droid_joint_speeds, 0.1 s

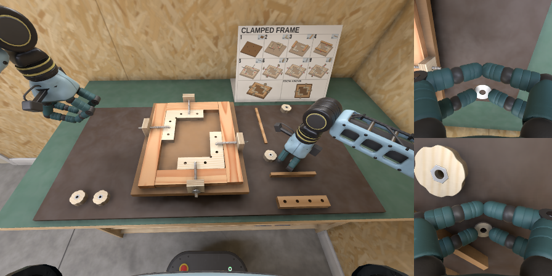R joints 57 65 -68 111 75 -86 87, 432 -280 10, 0 1 -100, 73 -68 -1, 0, tips 19 -6 108, 19 8 108, -19 15 109, -19 -14 109. L joints 73 66 -54 102 89 -112 -51, 455 340 193, -1 -2 -100, -10 100 -2, 0, tips 19 5 108, 19 -8 108, -19 -15 110, -19 14 110. Torso joints 685. Base. Head 0 52. Camera 128 0 528, 61 0 -79, 0 -100 0

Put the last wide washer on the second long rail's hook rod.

[0.23, -0.14, 0.26, 0.02, 0.51, -0.14, -0.79, 1.00, 0.000, 0.000, 0.000, 0.000, -0.003, 0.010, 0.000, 0.000, 0.000, 0.000, 0.000, 0.000, -0.10, -0.21, 0.03, -0.28, 0.07, 0.18, 1.16, 1.00, 0.000, 0.000, 0.000, 0.000, 0.000, 0.000, 0.000, 0.000, 0.000, 0.000, 0.000, 0.000, 0.000, 0.000, 0.000, 0.00, 0.00, 0.00]
